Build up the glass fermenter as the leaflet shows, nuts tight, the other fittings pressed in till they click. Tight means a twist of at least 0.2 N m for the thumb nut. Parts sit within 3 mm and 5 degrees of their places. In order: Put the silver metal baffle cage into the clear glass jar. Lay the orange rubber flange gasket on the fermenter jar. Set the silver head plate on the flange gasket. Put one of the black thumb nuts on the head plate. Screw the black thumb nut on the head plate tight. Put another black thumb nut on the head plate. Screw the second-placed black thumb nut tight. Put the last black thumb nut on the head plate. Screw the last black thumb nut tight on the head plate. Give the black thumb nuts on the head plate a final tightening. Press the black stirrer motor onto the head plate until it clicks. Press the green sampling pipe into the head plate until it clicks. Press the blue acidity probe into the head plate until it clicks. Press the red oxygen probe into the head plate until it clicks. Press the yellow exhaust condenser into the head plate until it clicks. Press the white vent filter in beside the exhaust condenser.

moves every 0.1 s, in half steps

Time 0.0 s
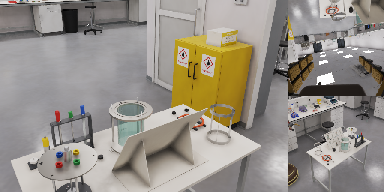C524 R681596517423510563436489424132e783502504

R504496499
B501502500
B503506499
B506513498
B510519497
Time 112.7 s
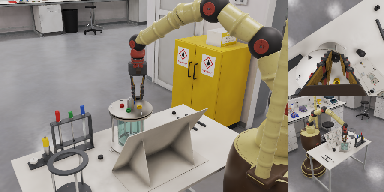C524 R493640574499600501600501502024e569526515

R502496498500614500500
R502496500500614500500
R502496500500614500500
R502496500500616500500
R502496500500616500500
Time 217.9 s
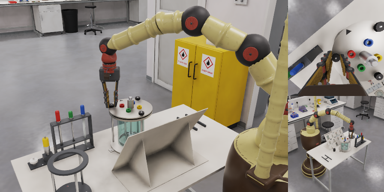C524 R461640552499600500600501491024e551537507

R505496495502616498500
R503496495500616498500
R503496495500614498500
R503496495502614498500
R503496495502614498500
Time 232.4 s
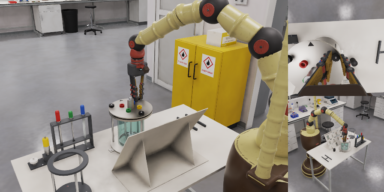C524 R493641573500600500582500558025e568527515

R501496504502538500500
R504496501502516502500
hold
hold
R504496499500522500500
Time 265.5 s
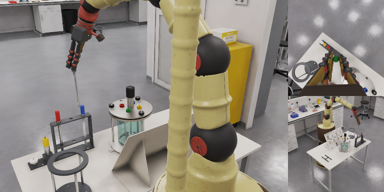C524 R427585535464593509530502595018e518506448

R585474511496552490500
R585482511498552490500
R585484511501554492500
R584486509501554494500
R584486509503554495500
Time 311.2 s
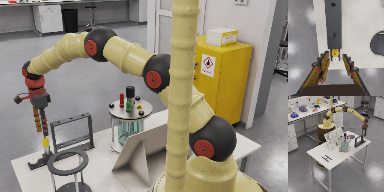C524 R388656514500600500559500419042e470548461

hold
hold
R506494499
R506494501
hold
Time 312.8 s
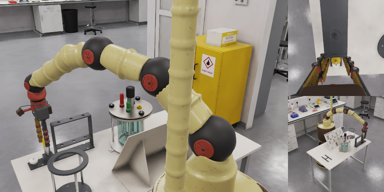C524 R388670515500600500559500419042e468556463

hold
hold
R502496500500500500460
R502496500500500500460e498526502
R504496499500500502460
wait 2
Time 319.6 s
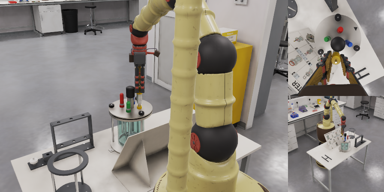C524 R496619550500600500494500600025e531510460

R502508498
R502508498
R502508498
R502508498
R502508498
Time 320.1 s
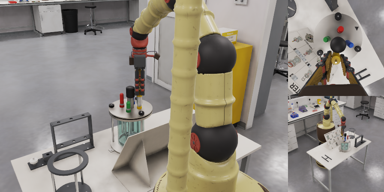C524 R496623550500600500494500600025e531511461

R500506498
R500508500
R502512500
R502516500
R502522500
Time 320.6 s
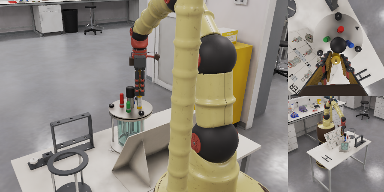C524 R496623550499600500494500600025e530512462

R502524500
R500498502
hold
hold
R502496500
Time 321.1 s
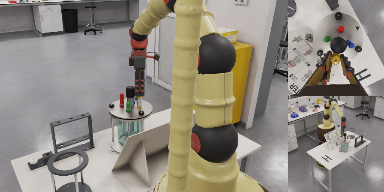C524 R496624550500600499493501600025e530512462

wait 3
R502494500
R500492500
hold
hold
R502496498500500500500
hold
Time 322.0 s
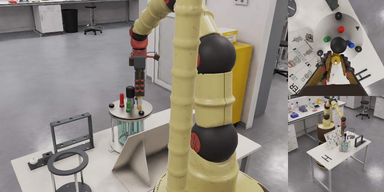C524 R496624550500600499494501600025e530511461

hold
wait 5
R502496498500500500511
hold
hold
hold
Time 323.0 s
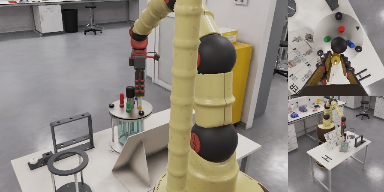C524 R496624550500600500493500600028e530511461

hold
R502498498
hold
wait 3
R499498496
R497498496
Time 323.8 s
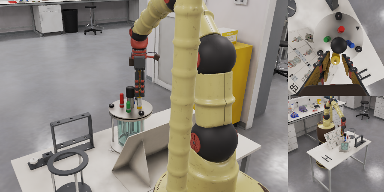C524 R496624550500600499494501600036e530511461

hold
hold
R502492498502500500516
R502462500
R498426500
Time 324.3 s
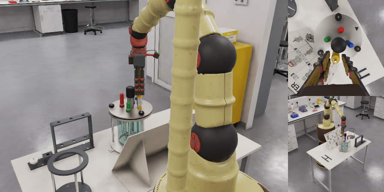C524 R496619550500600500494500600037e530510460

R487402496502506502500
R473406486507512503500
R447436472517520507500
R423472462527528514500
R414504457530532522500
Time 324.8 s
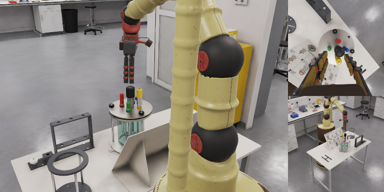C524 R483603544494599515511485598052e532503447

R417522458529532528500
R417538458523530531500
R417544458517530532500
R417550458506530527500
R416550457496528523500
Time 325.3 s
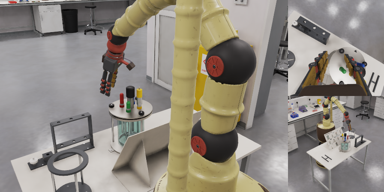C524 R460614534477591534543478588052e531503436

R416552457489528520500
R416552457487528518500
R418552454487528518500
R420552454487528518500
R418550456486528516500
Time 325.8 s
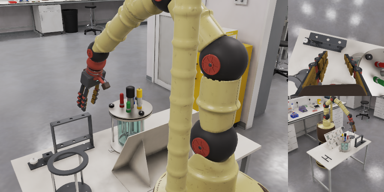C524 R437628523471591530566496575052e520508440

R418552456486528516500
R418554456484528517500
R418552456484528517500
R416550457484530515500
R416550457486528514500
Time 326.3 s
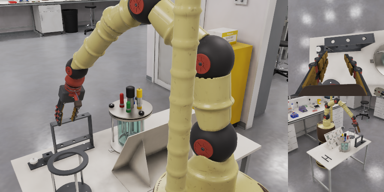C524 R413642512467591526583515554052e506516443

R418552456486528512500
R418552456485530508500
R418552458491532497500
R420552458498534486500
R421554460507536479500
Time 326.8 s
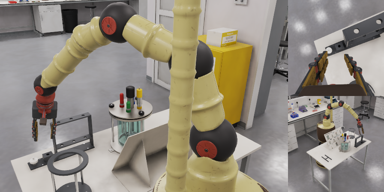C524 R391656501477593528595515526052e486529443

R424558465514536475500
R431566476519534479500
R441572487518528485500
R462570502513518494500
R481558511508510501500
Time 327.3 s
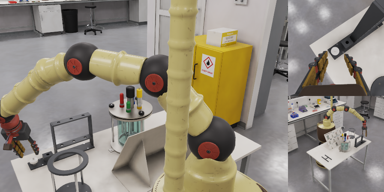C524 R375675497500591542600499502052e461555439

R498534512
hold
hold
hold
hold
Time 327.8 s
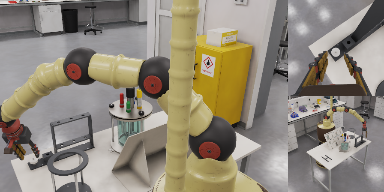C524 R374678498500590543600500501052e459559440

hold
R504496501
R505496503
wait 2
R504496499
hold
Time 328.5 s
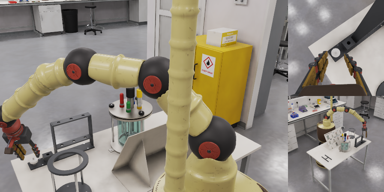C524 R375678499500590543600500501052e459559440

R503510506
R502536516498498500500
R501552522
R501546522
R502526514
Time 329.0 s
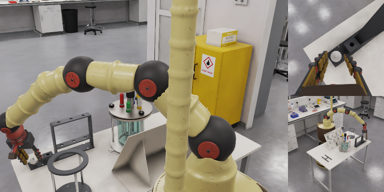C524 R374688503500591542600499502052e457566443

R505508505
hold
hold
hold
R502498500500500500460
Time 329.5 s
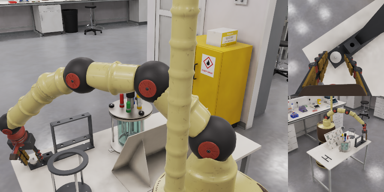C524 R375689504499591542600500502052e457567444

R502496500500500500460
R502496498500500500460
hold
R504496499500500502460
R504494499500500502460
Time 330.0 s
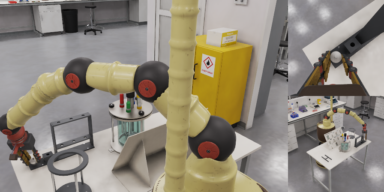C524 R374689503499591542600500502035e457567443

R504494499500500500465
hold
hold
R502496500
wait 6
R504494499
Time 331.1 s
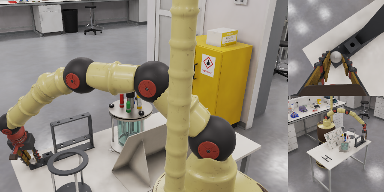C524 R374689503499591542600500502034e457567443

hold
hold
hold
R504458499
R506418499
R511388502
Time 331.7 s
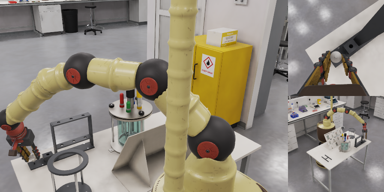C524 R374681503499591542600500503034e459561443

R519390505500498500500
R524390510500496498500
R532392513498496498500
R541394516498496498500
R549398517498494498500
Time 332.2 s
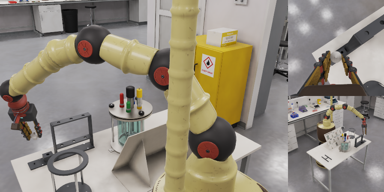C524 R381654506497591541600501506034e470542442

R558404521500492498500
R567410526500490498500
R575418527498488498500
R582426530498488498500
R586434531498488498500
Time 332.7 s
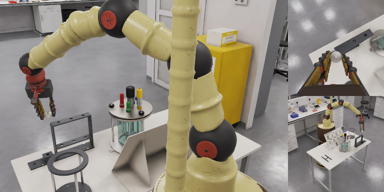C524 R399632512493591540599500516034e488523441

R590440532498488498500
R595446536498486498500
R597452537498486498500
R599458537500486500500
R599462537500486500500
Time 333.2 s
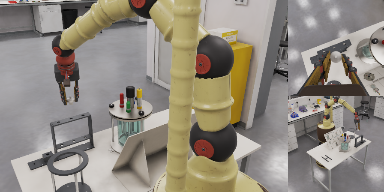C524 R423619521488592538596501529034e509511439

R601468537500486498500
R601470537500484498500
R601474537500484500500
R601474537500486500500
R603474536500486500500
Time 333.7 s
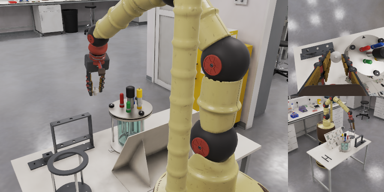C524 R447613530483591537591501541034e526504436

R601472539500484500500
R601474539500484500500
R601474537500484500500
R603476536502486500500
R603476536502486500500
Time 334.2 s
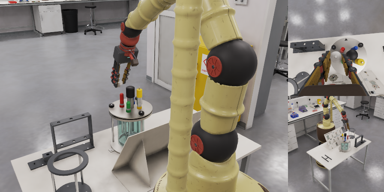C524 R474606540477591534584501554034e537500433

R599482535502484500500
R590490534502486500500
R569508526502490498500
R543524516502494498500
R519520505
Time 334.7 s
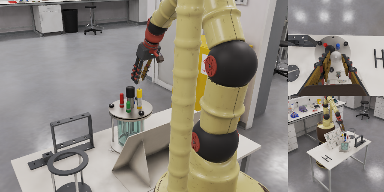C524 R497606549473591532577500564034e542500436

hold
R501494496500500500500
hold
hold
hold
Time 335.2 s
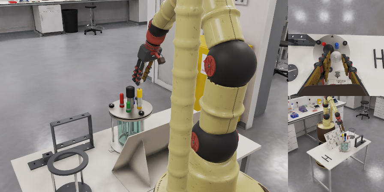C524 R497607549473591532577500564034e543501436

hold
R500498498
R497500496
hold
hold
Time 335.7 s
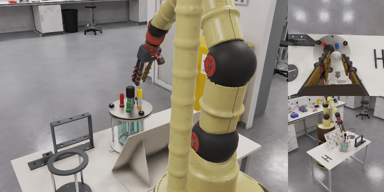C524 R497608549473591532577500564034e542501436

hold
hold
R504500497502500500500
R503506495504500497500
R503508495504500497500
R503508495504500497500
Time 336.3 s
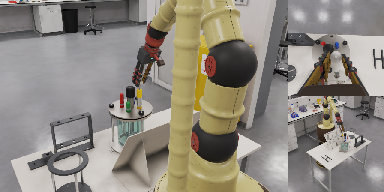C524 R497609548474590534577498564034e542501435

R503508495
R502510498
R502508500
R502508500
R502508498
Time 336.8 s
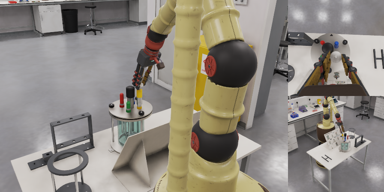C524 R497612548475590534577497564034e542501436

R502510498
R502510498
R502514498
R502518498
R502524500
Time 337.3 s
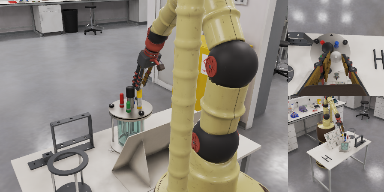C524 R497613548474590535577497564034e542502437

R502526500
R502498502500500500500
R502498500
hold
hold
hold
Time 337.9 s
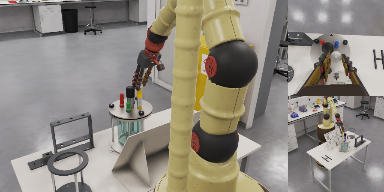C524 R497613548474590535577497564034e542502436

hold
R502498500498500500500
R502496500
R502494500
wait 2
R502494500500500500512
hold
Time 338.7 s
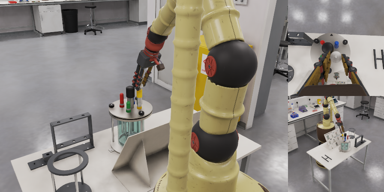C524 R497613548475590535577497564034e542502436

hold
hold
hold
hold
hold
hold
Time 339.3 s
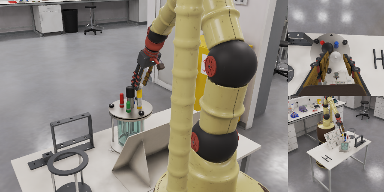C524 R497613548475590535577497564046e542501436

R512464484500500500534
R522428472
R529400463
R528398459
R525408466
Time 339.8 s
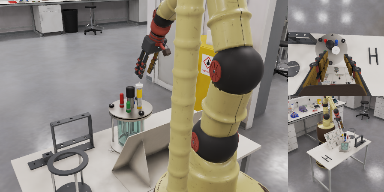C524 R503593540474590535577497564053e546497423

R520426475
R512456486
hold
R502498498
hold
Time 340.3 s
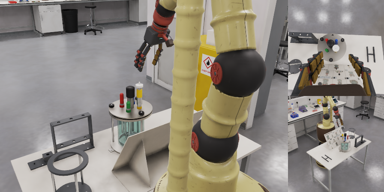C524 R505586538475590535577497564080e548496417

hold
hold
R504494497
R504494497
R504496497
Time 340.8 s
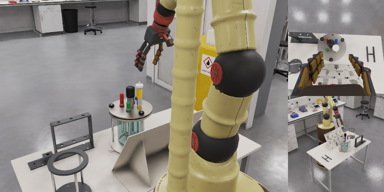C524 R505585538475590535577497564080e548495417

hold
hold
hold
hold
hold
